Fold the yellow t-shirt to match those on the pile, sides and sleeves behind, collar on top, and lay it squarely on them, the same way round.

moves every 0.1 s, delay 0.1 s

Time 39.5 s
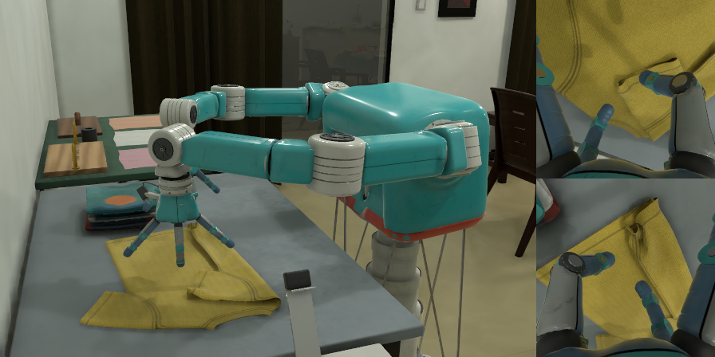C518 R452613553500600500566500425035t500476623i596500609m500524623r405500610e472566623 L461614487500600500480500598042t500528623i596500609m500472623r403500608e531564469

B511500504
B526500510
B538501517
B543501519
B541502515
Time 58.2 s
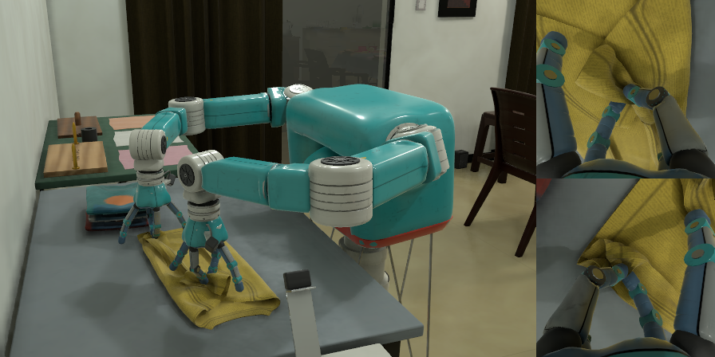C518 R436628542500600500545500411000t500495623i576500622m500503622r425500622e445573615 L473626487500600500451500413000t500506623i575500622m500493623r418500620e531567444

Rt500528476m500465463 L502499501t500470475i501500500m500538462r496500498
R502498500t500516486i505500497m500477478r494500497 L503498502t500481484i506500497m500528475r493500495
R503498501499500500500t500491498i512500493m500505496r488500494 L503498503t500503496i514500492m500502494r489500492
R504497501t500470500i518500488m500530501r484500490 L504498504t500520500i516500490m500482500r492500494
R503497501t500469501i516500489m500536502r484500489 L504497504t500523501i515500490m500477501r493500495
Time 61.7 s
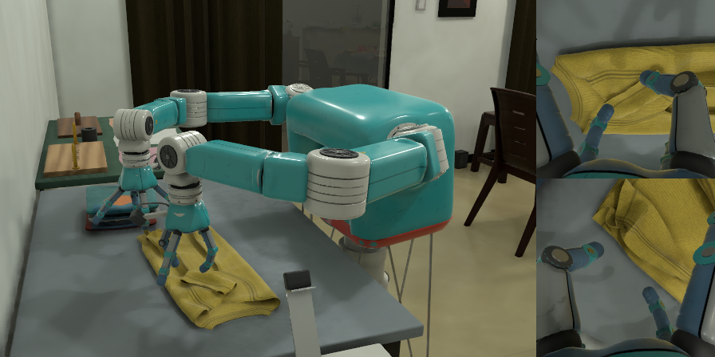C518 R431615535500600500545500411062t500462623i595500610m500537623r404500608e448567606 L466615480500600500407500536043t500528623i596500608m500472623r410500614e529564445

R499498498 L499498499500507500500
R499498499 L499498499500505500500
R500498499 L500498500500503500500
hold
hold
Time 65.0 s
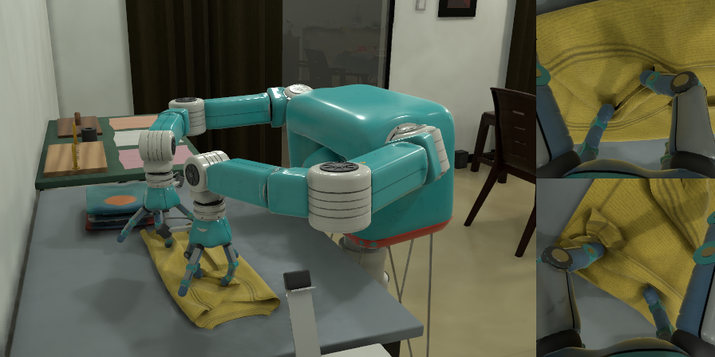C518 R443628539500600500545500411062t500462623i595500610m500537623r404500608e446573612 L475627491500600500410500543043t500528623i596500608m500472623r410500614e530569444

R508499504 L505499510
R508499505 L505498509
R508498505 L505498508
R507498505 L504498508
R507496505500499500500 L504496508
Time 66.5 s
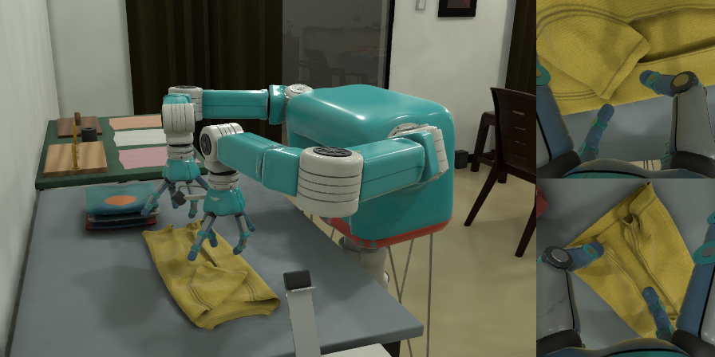C518 R452615550500600499562500422062t500462623i595500610m500537623r404500608e444567623 L481616503500600500418500557043t500528623i596500608m500472623r410500614e527564447

hold
R501499501
hold
Rt500504500m500496500 Lr494500494
R501498503500499500500t500505500m500495500 L500498501500501500500t500494498i499500501m500508498r494500495
R501497506500497500500m500495500 L499497503t500498500i500500501m500502500
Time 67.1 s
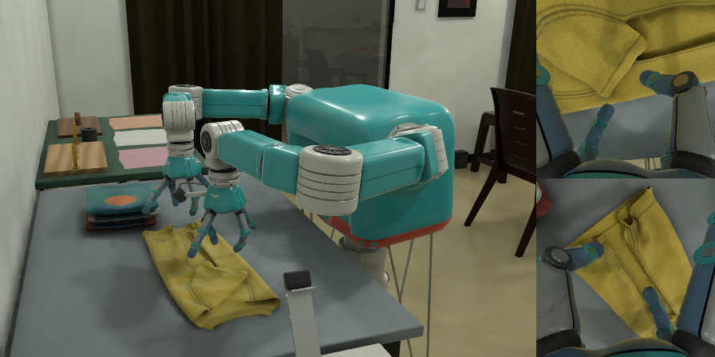C518 R452614551500600500563500423061t500463623i595500610m500537623r404500608e443566623 L481615503500600500419500558043t500528623i596500608m500472623r410500614e527564447

R501496512500494500500t500501500m500498500 L498496506500502500500t500493498i498500502m500510497r496500497
R501495517500492500500t500508498i500500499m500488497r501500501 L496496508500502500500t500502501i500500499m500499501r497500497
R501494521500490500500t500502500i501500499m500498500r499500500 L495496510500503500500t500501501m500498501
R500494525500488501500t500508498i501500499m500489497r501500501 L495496512500504500500
R500493528500487501500t500498501m500503501r499500500 L494496513500504500500i503500497
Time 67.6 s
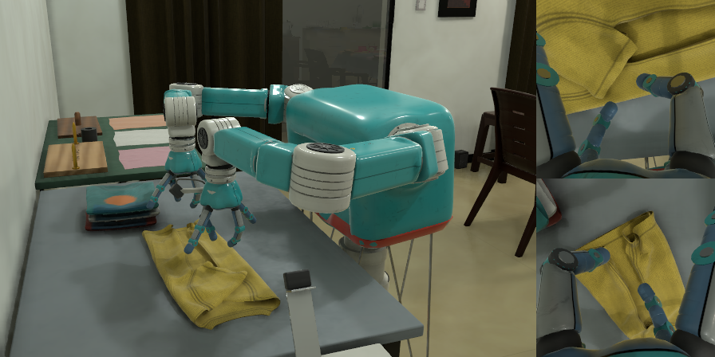C518 R452612558500600500573499431043t500471622i593500611m500528622r404500609e443565630 L479614506500600500421500561035t500525623i594500610m500477622r405500609e523563450

R501493530500486500500i503500497 L493496514500504500500
R501493532500484500500 L493497514500504500500i503500497
R501493533501483500500 L493498514500504500500i503500497
R501492532501483500500i502500498 L492498516500504500500
R501492531500483500500 L491499517500504500500
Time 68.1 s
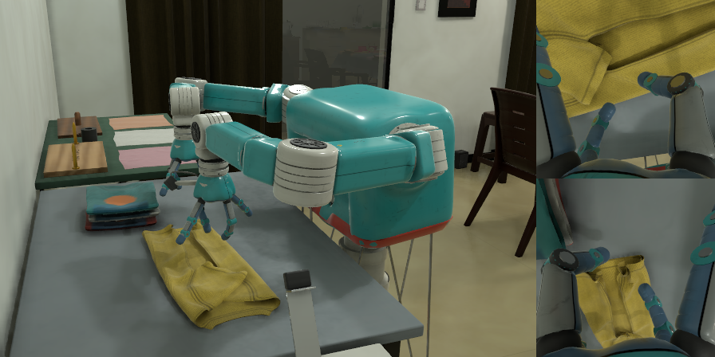C518 R452609575500600500589500455047t500469623i593500611m500530623r403500608e444564647 L475613514500600500426500567038t500526623i593500611m500475623r404500608e517563456

R501493530500483500500i502500498m500501500 L489499519500505500500
R501494527500483500500i502500498 L487499522500505500500
R502495524500484500500 L486500524500505500500
R501496521500486500500i502500498 L485501526500506501500
R501496518501486500500i502500498 L484500527501506501500
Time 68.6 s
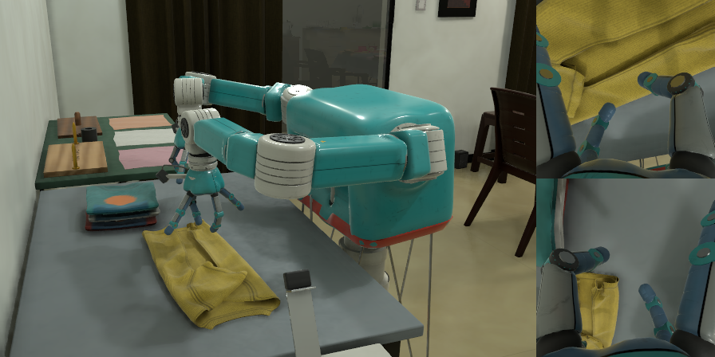C518 R452607591500600500599500485048t500469623i592500612m500531623r403500608e448562663 L468613525501600500432501574038t500526623i593500611m500475623r404500608e509564466

R502496516501485500500i502500498 L483500527501506500500
R502497515500485500500 L484501526500506500500
R501497514500485500500 L484501526500506501500
R502497514500483500500 L485502525500506501500
R502497515500483500500 L486502523500505501500
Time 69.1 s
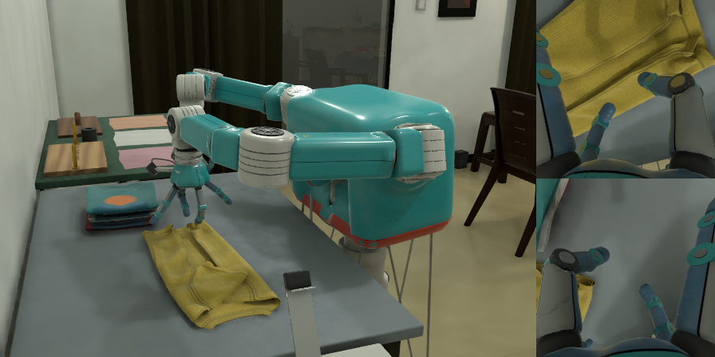C518 R452605599500600500599500514048t500469623i590500614m500531623r403500608e452561671 L458614539501600500442500581038t500526623i593500611m500475623r404500608e501564482

R502497515500483500500 L488501520500505501500
R502497514500482501500 L490502517500505500500
R501497513500482501500 L492503513500504500500
R501497513500483500500 L494502510500503501500
R502497512500484500500 L496503507500503501500
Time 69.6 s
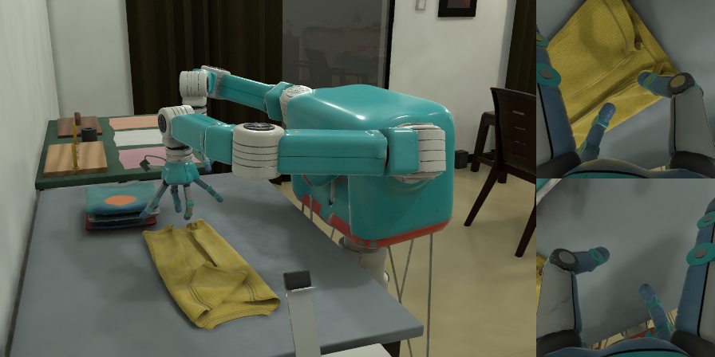C518 R453605607500600500589500546048t500469623i590500614m500531623r403500608e456560679 L451617549501600500449500586038t500526623i593500611m500475623r404500608e498565495

R502497511500484500500 L498506504500503500500
R501498510500485500500 L499509504500502500500
R501498510500486500500 L498510503500502500500
R502497509500488500500 L498511503500502500500
R502498507500489500500 L499512503500502500500
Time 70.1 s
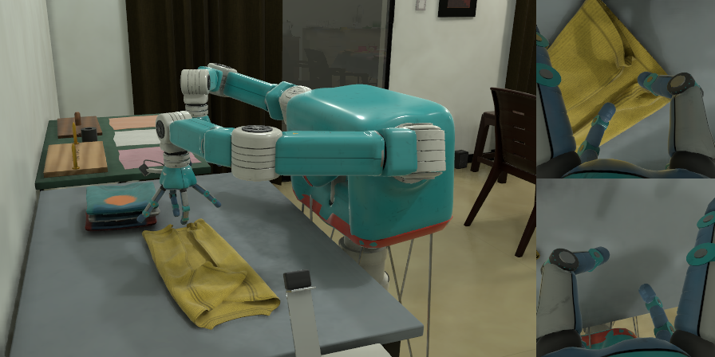C518 R453604613500600500571500570048t500469623i590500614m500531623r403500608e461559685 L449621552501600500454500589038t500526623i593500611m500475623r404500608e497568498

R501498506500491500500 L500511502500502501500
R501498505500493500500 L500509502500502501500
R501498503500495500500 L500507501
R501499502500497500500 L500504501
hold
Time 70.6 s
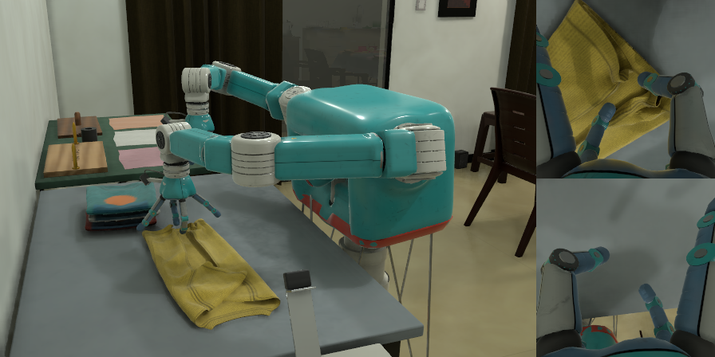C518 R453603616500600500559500581048t500469623i590500614m500531623r403500608e463558687 L448627553500600500457500590038t500526623i593500611m500475623r404500608e497571500

hold
L501499500
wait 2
L500502501
L500504502
L500504502
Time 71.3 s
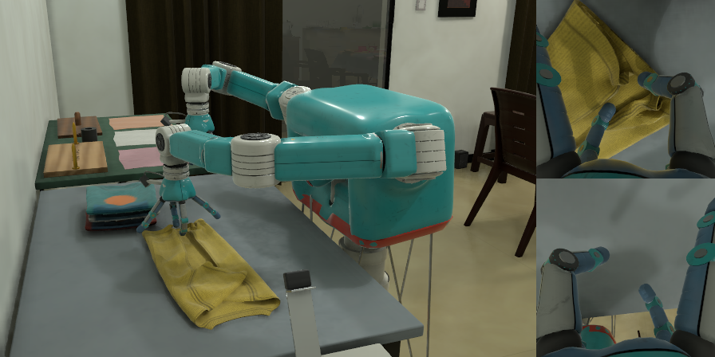C518 R453604616500600500558500581048t500469623i590500614m500531623r403500608e464558688 L448628553500600500456500590038t500526623i593500611m500475623r404500608e497572500

L500502501
L501502500
L501502500
L501502500
L501502500
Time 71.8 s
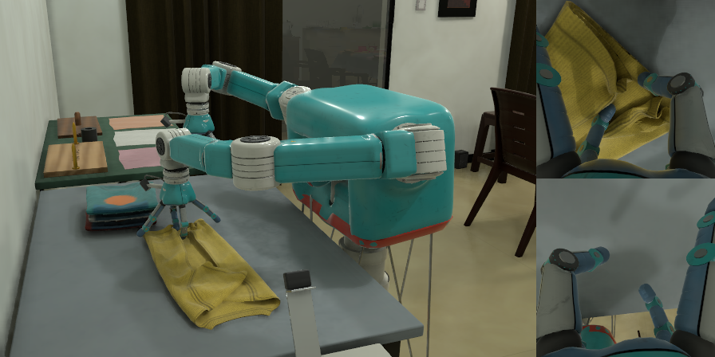C518 R453604616500600500558500581048t500469623i590500614m500531623r403500608e463558688 L448631554500600500456500590038t500526623i593500611m500475623r404500608e497573501

Lt500501500
Lm500499500
hold
hold
Lm500499501
hold
L501502500
Lt500501501
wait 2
L501502499t500496500i503500497m500504500
L501502498t500495500
L502502497m500505500
L502501497t500496500m500504500
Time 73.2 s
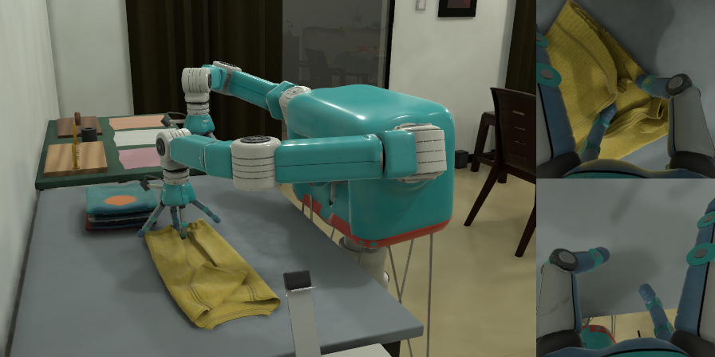C518 R453604616500600500558500581048t500469623i590500614m500531623r403500608e463558688 L448631553500600500457499590031t500522623i593500611m500477623r404500608e497573500

L502501497t500496500m500504500
L502502498m500504501
L502502498t500496501m500504501
L502502497t500497501m500504501
L502502497t500496500m500504500
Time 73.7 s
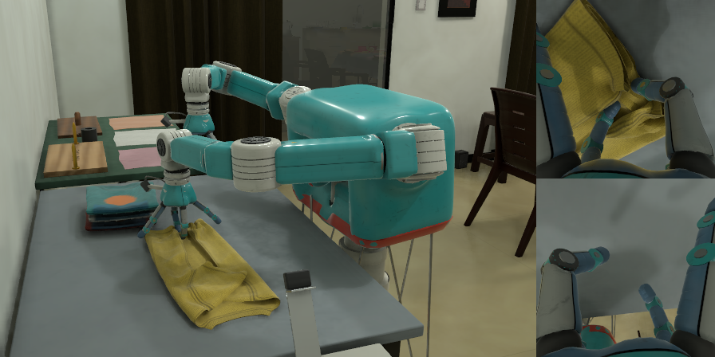C518 R453604616500600500558500581048t500469623i590500614m500531623r403500608e463558688 L449631552500600500456500590020t500516623i593500612m500483623r404500608e497573499

R500499501500499500500 L502502497t500495500m500505500
L502502497m500505500
L502502497t500496500
L502502497t500496500m500504500
L502502497t500496500m500504500
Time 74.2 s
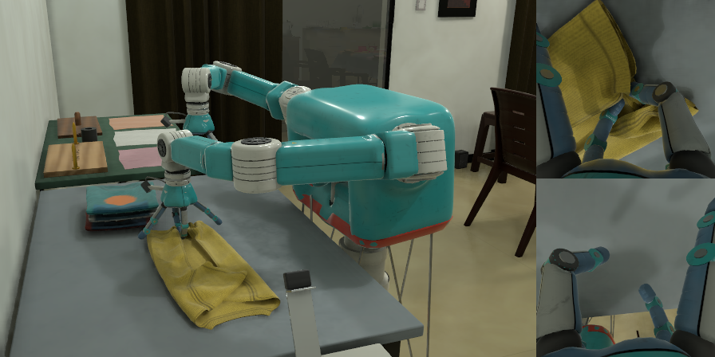C518 R453604617500600500558500582048t500469623i590500614m500531623r403500608e464558688 L449631551500600500456500590007t500510623i593500612m500490623r404500608e498573497

L502502498t500496501m500504501
Lt500496501m500504501
Lt500501500m500505500
Lt500498499m500503499
Lt500485491i502500498m500520487r502500502
Lt500475483i499500500m500532473r504500504
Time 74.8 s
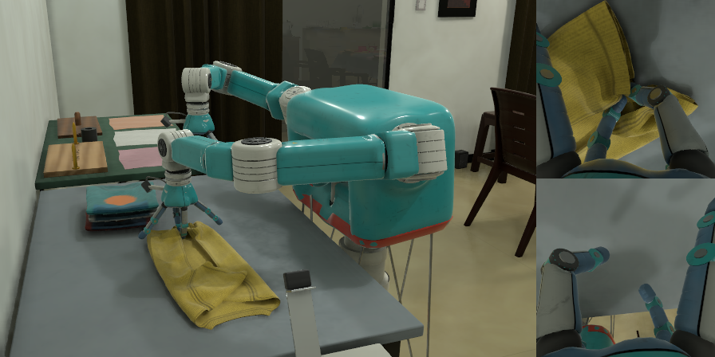C518 R453604616500600500558500582048t500469623i590500614m500531623r403500608e464558688 L450630550500600500456500590002t500508624i593500612m500493624r404500608e498573496

Lt500469474i497500502m500539460r505500504
Li496500503r505500504
Li497500502m500538461r505500504
L500499500t500470475i498500501r505500504
L501498499r506500504
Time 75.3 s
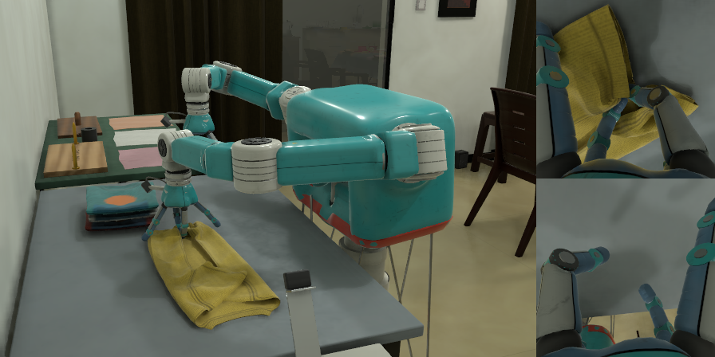C518 R453604617500600500558500582048t500469623i590500614m500531623r403500608e464558688 L450630550500600500456500590000t500507623i585500617m500494623r410500614e498573496

L501497499i501500499r506500504
R501498500 L502493498r505500503
L502490497501501500500i503500498r505500503
L502488497r505500503
L502487497501500500500
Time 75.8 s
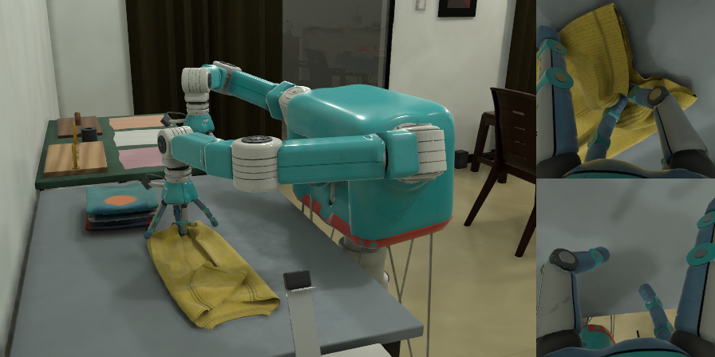C518 R453603616500600500558500582048t500469623i590500614m500531623r403500608e464558688 L450628549500600501457499590000t500507623i581500620m500494623r418500619e498571495

L502486496r503500502
L503486495501500501500r502500501
L504485495502500501500r501500500
L504485493
L504485492501500500500
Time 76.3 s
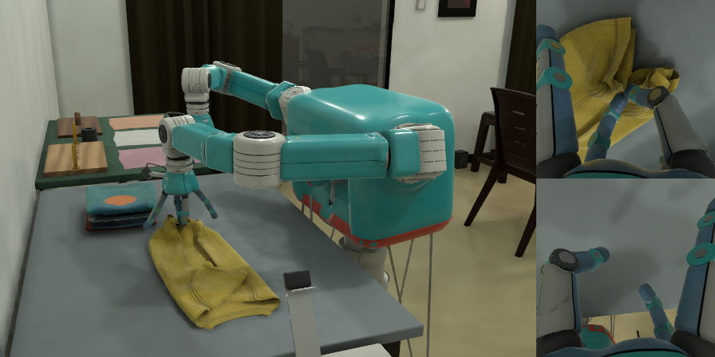C518 R453603616500600500558500582048t500469623i590500614m500531623r403500608e464558688 L451620546499600503457497590000t500507623i582500619m500494623r422500621e499568490

L504484492502500501500r502500501
L505484491502500501500r503500501
L506484489502500501500
L506483488502500501500
L507484486502500500500
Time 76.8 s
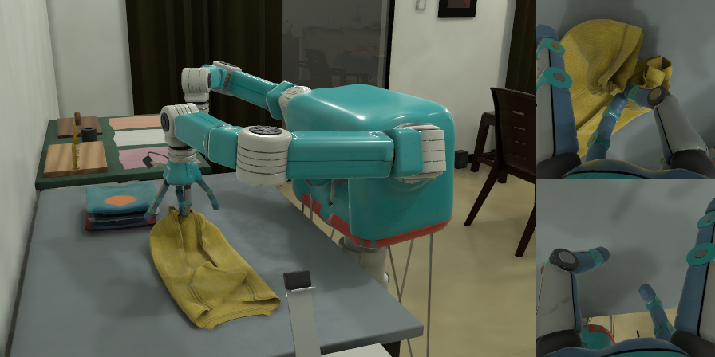C518 R453604616500600500558499582048t500469623i590500614m500531623r403500608e464558688 L454612541497600507457493590000t500507623i582500619m500494623r424500622e501564483

L507484485502500500500
L508485485502500501500
L509485484502500501500
L509486482502500501500
L509487481503500501500
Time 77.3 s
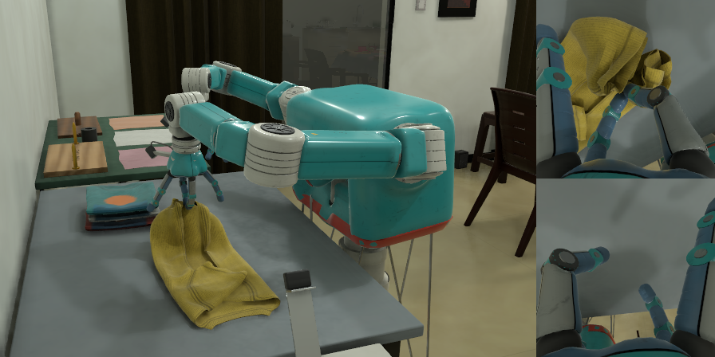C518 R453604616500600500558500582048t500469623i590500614m500531623r403500608e464558688 L458604532496599510457489590000t500507623i582500619m500494623r425500622e506561473

L509488480503500501500
L510489480502500501500
L510490480502500501500
L511492479503500501500
L511493478503500501500
